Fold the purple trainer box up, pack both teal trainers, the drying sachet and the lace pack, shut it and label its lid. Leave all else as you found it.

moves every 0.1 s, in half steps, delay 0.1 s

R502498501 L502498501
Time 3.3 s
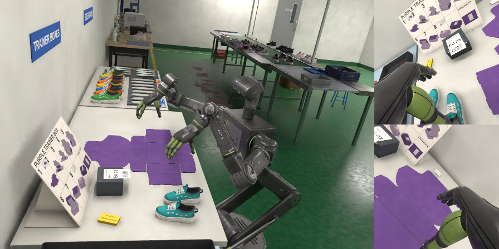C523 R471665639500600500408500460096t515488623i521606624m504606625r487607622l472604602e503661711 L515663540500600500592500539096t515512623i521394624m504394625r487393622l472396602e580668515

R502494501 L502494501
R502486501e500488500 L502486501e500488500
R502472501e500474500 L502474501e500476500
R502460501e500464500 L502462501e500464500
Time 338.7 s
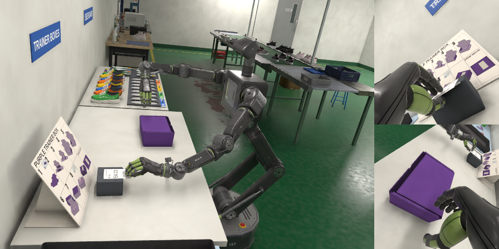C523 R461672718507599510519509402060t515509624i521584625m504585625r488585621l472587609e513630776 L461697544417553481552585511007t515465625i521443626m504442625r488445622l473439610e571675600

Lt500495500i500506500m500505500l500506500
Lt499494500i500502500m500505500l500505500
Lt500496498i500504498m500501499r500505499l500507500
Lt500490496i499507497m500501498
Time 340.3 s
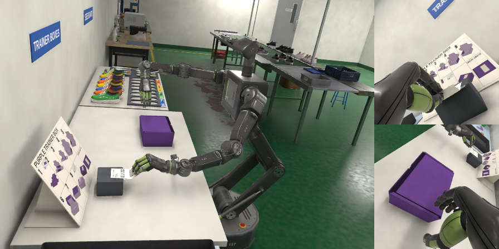C523 R461671718507599510519509402060t515509624i521584625m504585625r488585621l472587609e513630775 L469692545418553480552585511000t515458623i520448626m504447625r488453620l473451610e582681598

L532444513
L529430510
L524422511
L515410517500502500500
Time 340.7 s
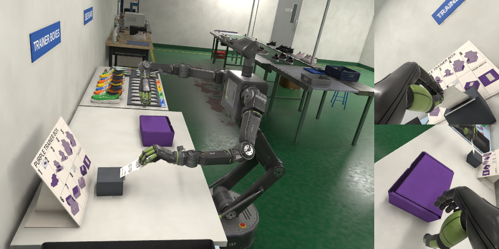C523 R460672718507599510519509402060t515509624i521584625m504585625r488585621l472587609e513630775 L475680547418553480552585511000t515459624i520448626m504447625r488452621l473451610e595679590

L504408528
L502432558
L504464589e525442469
L506486606
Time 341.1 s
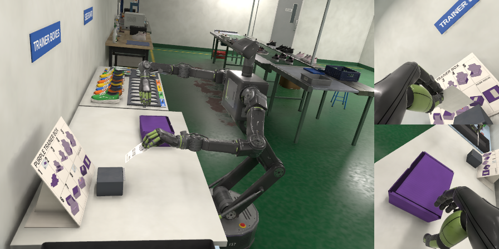C523 R460672718507599510519509402060t515509624i521584625m504585625r488585621l472587609e513630775 L476664553417553480552585511000t515459624i520448626m504447625r488452621l473451610e603663578

L508494608502502500500
L507500610
L505498609500500500500
L504498607e480512506
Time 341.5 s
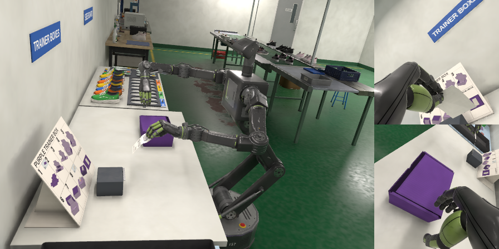C523 R461672718507599510519509402060t515509624i521584625m504585625r488585621l472587609e513630775 L478663579417553481552585511000t515459624i520448626m504447625r488452621l473451610e606658575

L504498607e473518511
L506496608e468526516
L505498610e462534523
L506498608
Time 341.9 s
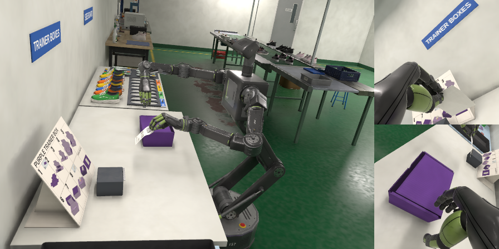C523 R460672718507599510519509402060t515509624i521584625m504585625r488585621l472587609e512630775 L479663602417553481552585511000t515459624i520448626m504447625r488452621l473451610e601662578

L506496608
L504498605
L504498607e445544548
L504498605e442540553
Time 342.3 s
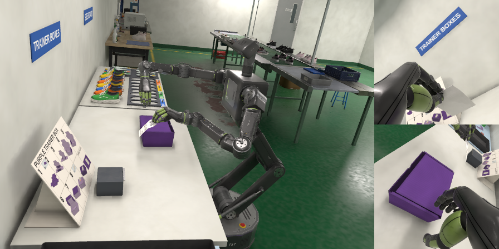C523 R460672718507599510519509402060t515509624i521584625m504585625r488585621l472587609e513630775 L479663625417553481552585511000t515459624i520448626m504447625r488452621l473451610e591672586

L506496606e442540561
L506498608e444540570
L506498606e445536576
L506500606e448532581
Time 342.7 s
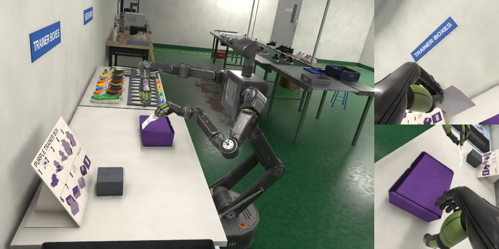C523 R460671718507599510519509402060t515509624i521584625m504585625r488585621l472587609e513630775 L480663649417553481552585511000t515459624i520448626m504447625r488452621l473451610e579680599

L504498605e449528585
L504498605e453522588
L505498603e459518589
L506498606e464512593
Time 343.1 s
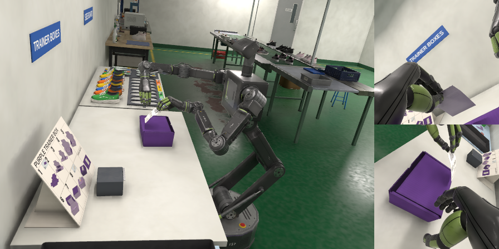C523 R460672719507599510519509402060t515509624i521584625m504585625r488585621l472587609e513630775 L481663672417553481552585511000t515459624i520448626m504447625r488452621l473451610e569687617

L506498597t501490496i500509496m501504498e469506588
L506498560e482502556
L504498519e494500519
hold
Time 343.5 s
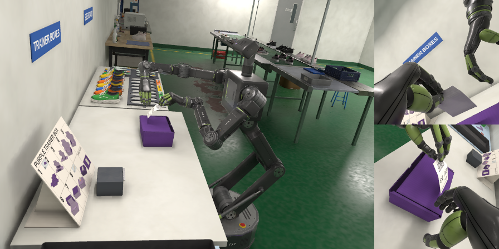C523 R460672719507599510519509402060t515509624i521584625m504585625r488585621l472587609e513630775 L482663689417553480552585511000t515459624i521449625m504447625r488452621l473451610e562689634

hold
hold
hold
R504496499 L503500497
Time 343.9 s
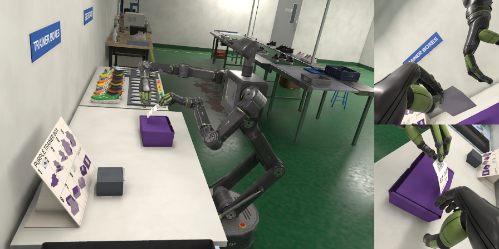C523 R460672719507599510519509402060t515509624i521584625m504585625r488585621l472587609e513630775 L482663689417553481552585511000t515459624i521449625m504447625r488452621l473451610e562689634

L503500495
hold
hold
hold
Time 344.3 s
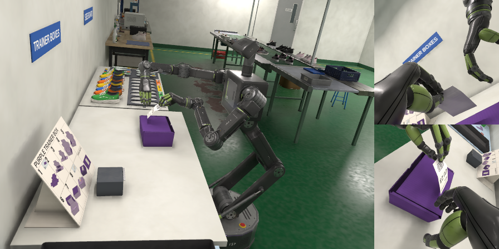C523 R461671718507599510519509402060t515509624i521584625m504585625r488585621l472587609e513630775 L482663688417553481552585511000t515459624i521449625m504447625r488452621l473451610e563689633

L492518498502490500500
L484538497504484501500
L490544498502488500500
L502540500500494500500
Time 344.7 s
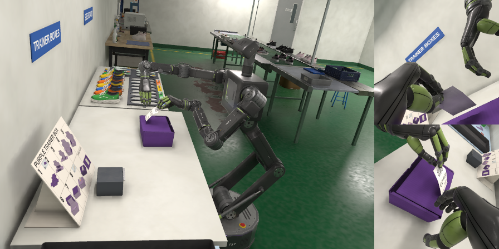C523 R461671719507599510519509402060t515509624i521584625m504585625r488585621l472587609e513630775 L480669688419553476551585516000t515459624i521449625m504447625r488452621l473451610e563690636

L516536501e513510499
R506498493 L524532501502500500500e515510495
R510506473502498500500 L526530503501500504500e520512494
R515516450506498501500 L524532503498500508500e519512496
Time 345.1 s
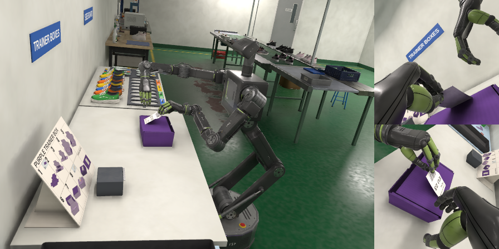C523 R461672718507599510519509402060t515509624i521584625m504585625r488585621l472587609e513630775 L483677688419553475550585517000t515459624i521449625m504447625r488452621l473451610e567693637

R517520438508500502500 L520536502498500508500e518510494
R516518436506500501500 L516534501498500508500t502490497i499508497
R515518438506500501500 L510520500499500506500
R517522440505500503500
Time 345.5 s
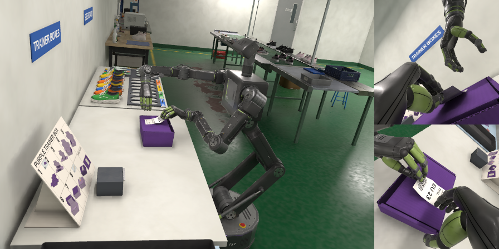C523 R464676705506599515519513403060t515509624i521584625m504585625r488585621l472587609e511631768 L487684689416547474545588515000t515459624i521449625m504447625r488452621l473451610e571695636

R516526446505498503500
R513530456504498501500e500508463
R508538473502500500500e501508478
R504540489e504518493
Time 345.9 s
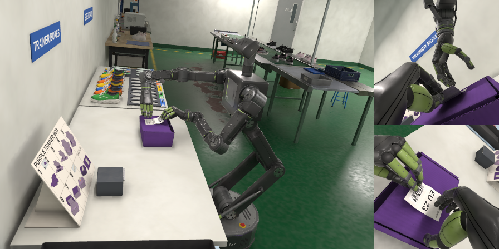C523 R466682695505598519520517404060t515509624i521584625m504585625r488585621l472587609e510633759 L487684689416547474544588515000t515459624i521449625m504447625r488452621l473451610e571695635

R504526499
R504506501
hold
R502500500
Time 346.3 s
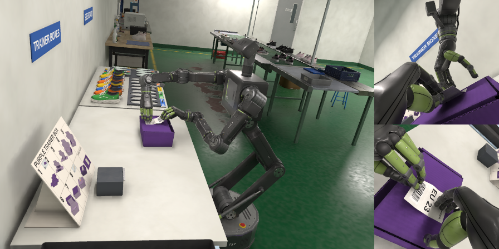C523 R466687694505598518520517403060t515509624i521584625m504584625r488585621l472587609e511635758 L487684689416547474544588515000t515459624i521449625m504447625r488452621l473451610e571695635

hold
hold
R502506500
R502510500
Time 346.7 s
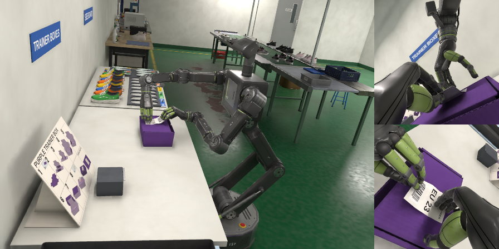C523 R466687694505598518520517403060t515509624i521584625m504584625r488585621l472587609e511636758 L487684689416547474544588515000t515459624i521449625m504447625r488452621l473451610e571695635

R502516502
R502520502m499502502
R501522504m499503502
R501524506m499504502
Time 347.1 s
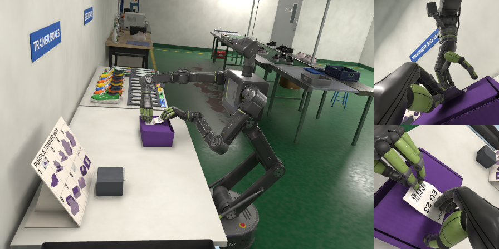C523 R466688693505599517520515403058t515509624i521583625m504582624r488585621l472587609e511636758 L487684689416547474544588515000t516459624i521449625m504447625r488452621l473451610e571695635

R501526506m499505502
R501528506i501503501m499506503
Rm499507503
Ri501504501m499508503
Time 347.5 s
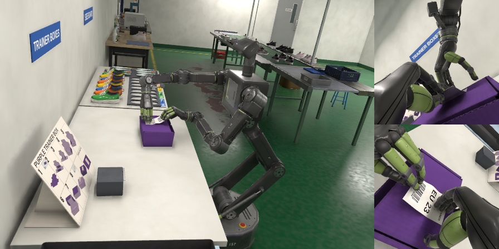C523 R467688693505599515520514403057t515509624i521582625m504580624r488585621l472587609e511637758 L487684689416547474544588515000t515459624i521449625m504447625r488452621l473451610e571695635

Ri501505500m498509503
Rm498510503
Ri501506500 Lt501492497i500506497
R501530506m498511503 L498498500t500497499i500502499m500501499
Ri501506500m498512503 L496496499t500501500i500499500m500499500r500499500l500499500
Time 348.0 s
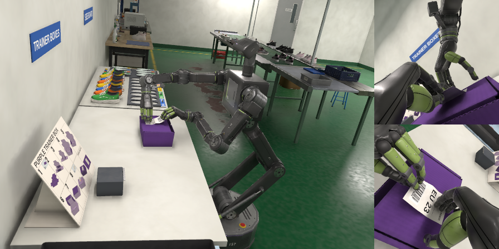C523 R466688693504599515520514403057t515509624i521582625m505581624r488585621l472587609e511637759 L487684689416547474544588515000t515460624i521449625m504447625r488452621l473451610e571695635

L498496498t500503500i500497500m500497500r500496500l500496500
Ri501507500m497513503 L502496498t500505500i500495500m500495500r500494500l500495500
Rm497513503 L506498499t500513500i500486500m500488500r500486501l499484500
Rm497514503 L510498502t500513499r500490500
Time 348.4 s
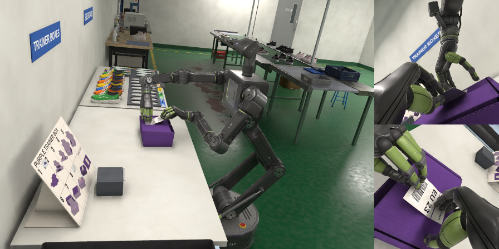C523 R466688693504599515520514403058t515509624i521583625m505582624r488585621l472587609e511637759 L487684689415547474544588515001t515462624i521447625m504445625r488449621l473448610e571695635

L516498503t499511499m500493501r499490501l500492500
Rm497515503 L521498507l501495500
Ri501507500 L527496508
Rm496516503 L529494508t498501499
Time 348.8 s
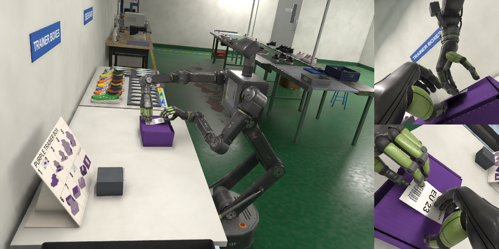C523 R466688693505599515520513403058t515509624i521583625m505582624r488585621l472587609e511637759 L487684689416547474544588515028t516477624i521434625m504434625r488436621l472435610e572696635

Ri500507500m496517503 L525494507t498499499r500499500
R503528503i500505500 Lt500495500
R502530502 Lt500495501
Rm498516503
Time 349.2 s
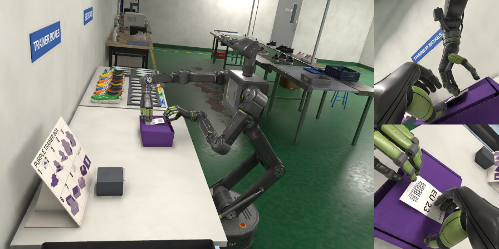C523 R466688693504599515520514403061t515509624i521586625m503583624r488585621l472587609e511637759 L492683690415546474544589515029t515477624i521434625m504434625r487433622l473432610e574697636

Ri500503500
Rm499516503
Ri500502500 L497502497
L493502496
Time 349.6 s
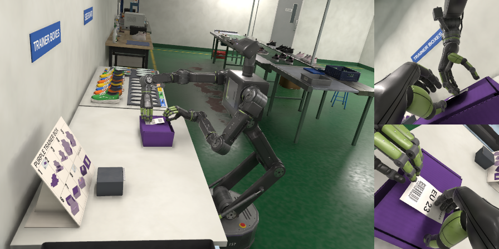C523 R466688693504599515520514403061t515509624i521586625m503583624r488585621l472587609e511637759 L492683690415547474544588515024t515473625i521434625m504434625r487433622l473432610e574697636

Ri500501501m500516504
hold
R502532502i499501500
Ri499501500
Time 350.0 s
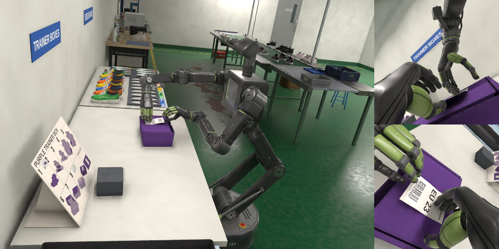C523 R466688693504599515520513403060t515509624i522586626m503583625r488585621l472587609e511637759 L491683690415547474544588515024t515473625i521434625m504434625r487433622l473432610e573696636

R501528504i499500500m500517503 L504494491t500502500i500498500m500498500r500497500l500497500
R503512507513500497500m500518503 L517474469
R503502505511502496500t500503500i500498500m500505502r500497500l500497500 L527460442t500508500i500492500m500492500r500492500l500492499e514494446
R502504490502510500500i500498499m500498499 L528460424t500510500i500490500m500490500r500490500l499490499e517488428
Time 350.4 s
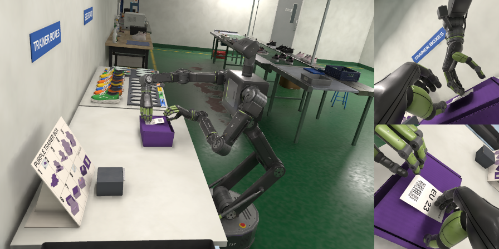C523 R466687694504599517519515403062t515509624i521586626m504586627r488585621l472587609e511636759 L494680686416547474545588515028t515475625i521432625m504432625r487430622l473429610e574696633

R501506476491518504500t500505500i500492499m500494499r500495500l500495500 L524466417t500506500i500494500m500494500r500494500l499494500e522484423
R502504472484522507500t500505500i500496499m500495499r500496500 L522470417t500514500i500487500m500487500r500487500l500487500e529480422
R501500474484524509500t500504500i500495500m500495500r500495500l500494500 L524470417t500506500i500494500m500494500r500495500l500494500e533476423
R500498473482522508500t500504500i500495500m500496500r500495500l500496500 L523470419t500515500i500485500m500485500r500486499l500487497e535472424
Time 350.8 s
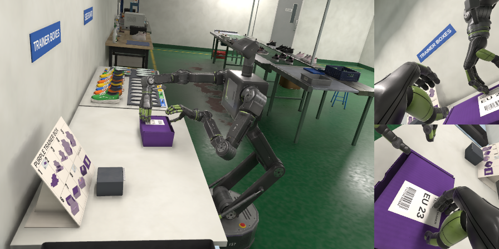C523 R466688689503600508506508400049t515515624i521580625m504579625r488579621l472581609e511638763 L498673668416547475545588515055t515488625i521418625m504418626r487417622l472414610e579693617

R501502476484518507500t500504500 L521472419t500505500i500495500m500495500r500496499l500497500e537468422
R501516486491510504500t500504500i500499500m500499500 L522472417t500514500i500486500m500486500r500486500l500491497e539460422
R501524496t499500500i500499500m500499500 L520474426t500516498i500484498m500484499r501487500l500489495
R502522500t500506499i500498500m500499500 L510484461498500502500i500487498l500490495
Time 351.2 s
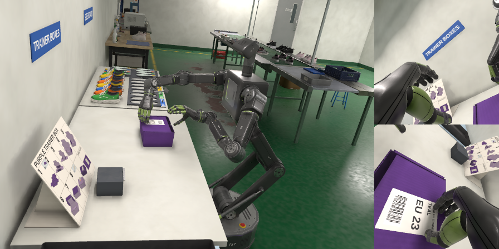C523 R465689684499600499495499400043t516517624i521575625m504576625r488575621l472578609e512641767 L503667649416547474545588516083t514502625i521403626m504404626r487404622l472405607e587686600

R502524502504500499500t500514498i500493499m500497499 Lr500492500l500493496
R502524502511500498500t501523496i500490499m500495499 Lm500498500
R502518502515500499500i500490499m500495499 L498500502l499497498
R502504509t499490502i500502501m500502501
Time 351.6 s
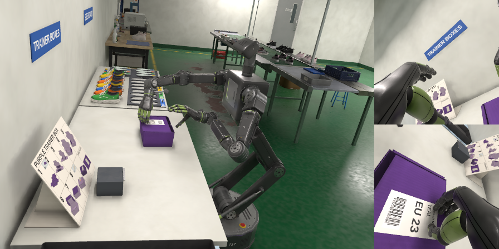C523 R465689683499600501494501400028t516529622i521572624m504572624r488575621l472578609e512640765 L503666646415546474544589515096t515512623i521394624m504394625r488393622l473398603e590683595

R513494515502496500500i500505501m500504501
R502498502500500500500i501506501
R495500495500502500500
hold
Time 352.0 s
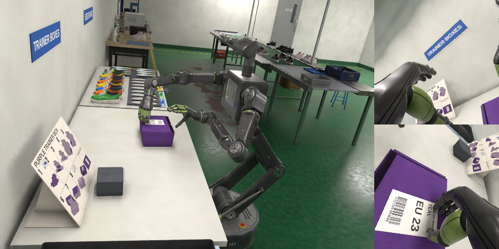C523 R465689683499600504494504400039t514520624i521574625m504574625r488575621l472578609e511639765 L503666647415546474544589515096t515512623i521394624m504394625r487393622l473399604e590683595

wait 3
Ri499502500
Ri499502501
hold
R515500505498496502500
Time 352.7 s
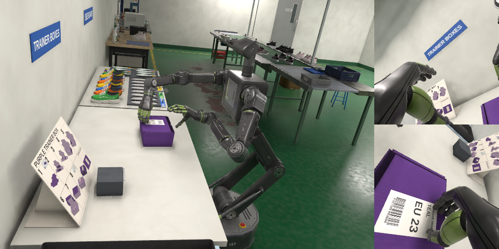C523 R465689683499600504494504400040t514519624i521575625m504574625r488575621l472578609e511639764 L503666646415547474544589515096t515512623i521394624m504394625r487393622l473399604e590683595

R549506519492486500500i500502500 L504498501502502500500
R572508526489480502500 L505496503
R551508519494486501500
R519508508502494498500t502499500i501499500 L503498503
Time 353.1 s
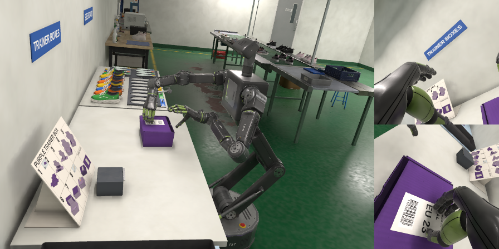C523 R471689685498600500501500400041t514519624i520577626m504574625r488575621l472578609e513642773 L503666646415547475544588515096t515512623i521394624m504394625r487393622l473399604e590683595

R504508499511500498500 L502500498500500498500
R503504497515500499500t504498500 L500500498
R504490501508500500500t501499500i500499500
R515480507500496500500e501488513
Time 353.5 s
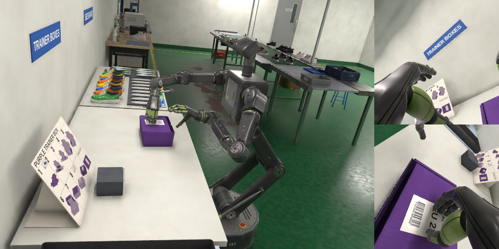C523 R475689686498600502504502400041t515519624i521575625m504574625r488575621l472578609e513641772 L504666647416547475545588515096t515512623i521394624m504394625r487393622l472398604e590682595

R552480517490486500500e509496543
R573494522488480499500
R550514515492486498500
R518524504
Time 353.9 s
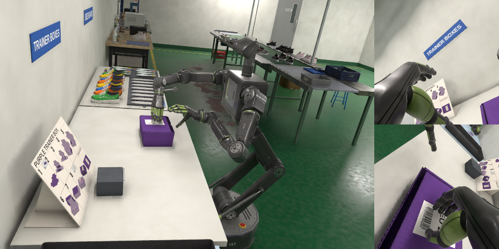C523 R482687688498600500511500401041t516519624i521575625m504574625r488575621l472578609e515641779 L504666646416547475545588515096t515512623i521394624m504394625r487393622l472398604e590682595

R502516498
R500508498504500501500t499501500
R500508498512500502500
R502506498514500503500
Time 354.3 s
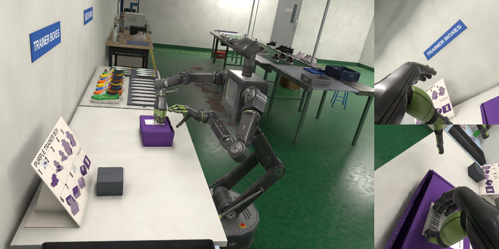C523 R486689689498600498515499401042t516518624i521575625m504574625r488575621l472578609e515642780 L504666647416547475545588515096t515512623i521394624m504394625r487393622l472398604e590682595

R502508500510500500500
hold
hold
Ri500502500
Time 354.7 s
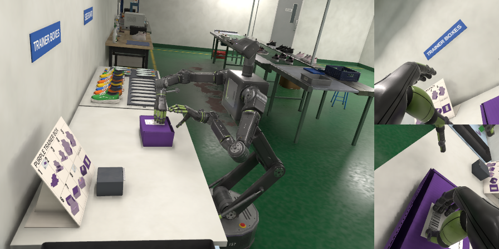C523 R486689688498600504515504401040t515519624i521573625m504574625r488575621l472578609e514641777 L504666647415547475545588515096t515512623i521394624m504394625r487393622l472398603e590682595

hold
Ri500502501 L502496502
Ri500503501 L505496503
L505496503
hold
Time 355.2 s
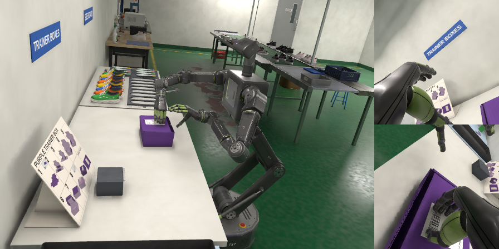C523 R486689688498600504515504401040t515519624i521574625m504575625r488575621l472578609e514641777 L504666647415547475545588515096t515512623i521394624m504394625r487393622l472398603e590682595

hold
Ri501503501
hold
Ri501504501
Rt500499500m500501500r500501500
R501490504
R501460506504502501500t500498500i500506501m500502500r500502500l500501500
R496442528500510502500t500493500i500508500m500507500r500507500l501505500
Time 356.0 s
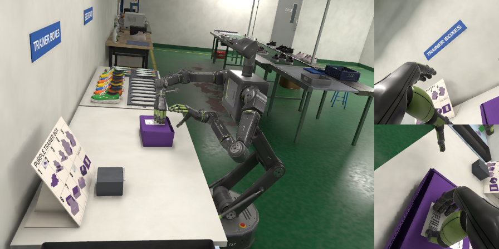C523 R486688689498600505515505401042t515518624i522576626m504575625r488576621l472578609e514640777 L504666647416547475545588515096t515512623i521394624m504394625r487393622l472397603e590683595

R493448564498522502500t500498500i499501499m500503500r500503500l500505500e516470561
R487464591498532500500t500488500i499509499m500511500r500511500l500512499
R484472605496536499500t500493500i500503500m500506500r500506500l500507500
R484480607496536499500t500488500i500510500m500511500r500511500l500509498
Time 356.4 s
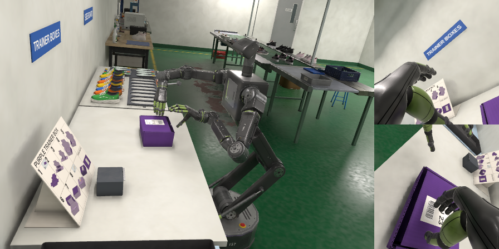C523 R484678700498600504501504400055t515513624i521583625m504582625r488582621l472585609e518635789 L504666647415547475545588515096t515512623i521394624m504394625r487393622l472397603e590683595

R484482605496536499500t500490500i500509500m500508500l500503499
R484482603497536497500t500490500i500510500m500510500r500510500l500508497e552486572
R484480603497536497500t500486499i500510500m500515500r500512500l500512494
R488484575498526500500m500512500
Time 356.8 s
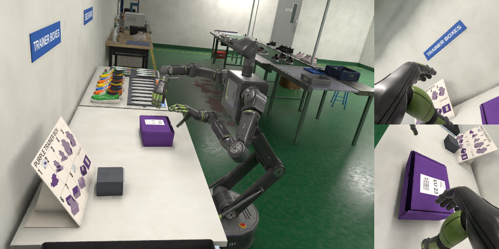C523 R480675724500600501473501404081t515498624i521595626m504594625r487594622l472595607e529633807 L504666647416547475545588515096t515512623i521394624m504394625r487393622l472397603e590683595

R497492534i500507499r500507500
Rr500504500
hold
hold
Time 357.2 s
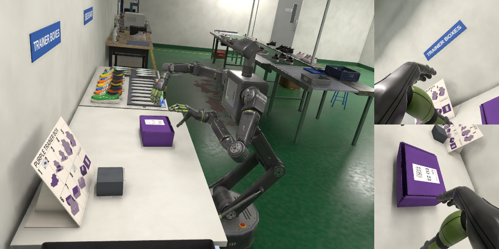C523 R479673734500600500462500407096t515488623i521604625m504606625r487605622l473601604e535632813 L504666647415547475545588515096t515512623i521394624m504394625r487393622l472397603e590683595

hold
hold
hold
hold
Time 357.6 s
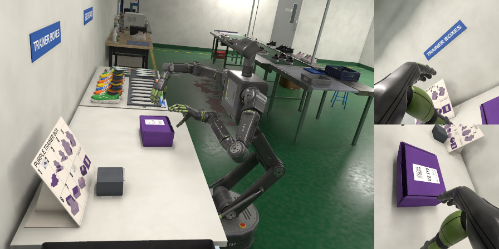C523 R479673733500600500462500407096t515488623i521604625m504606625r487607622l473602604e535632813 L504666647416547475545588515096t515512623i521394624m504394625r487393622l472397603e590683595

hold
hold
hold
hold
